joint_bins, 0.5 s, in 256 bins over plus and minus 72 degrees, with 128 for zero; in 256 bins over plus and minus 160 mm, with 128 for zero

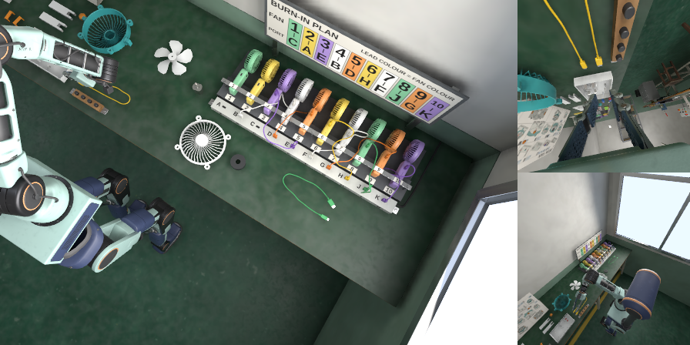R joints -23 46 -17 119 86 65 19, 412 281 108, -9 79 -60, -99 -12 -1, 29. Torso joints 372. Base. Camera 246 -601 1232, 16 12 -98, 52 -86 -1

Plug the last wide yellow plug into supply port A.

129 132 129 127 131 127 125 54 128 128 127 128
